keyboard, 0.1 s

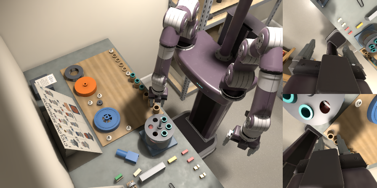R 98 1141 722, 0 100 -1, -100 0 7, 45. L 416 992 415, 0 100 -1, -90 0 44, 94. Base. Camera 1313, 1 82 57, 100 -1 0

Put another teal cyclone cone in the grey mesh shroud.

R> a9 f6 w22 e4
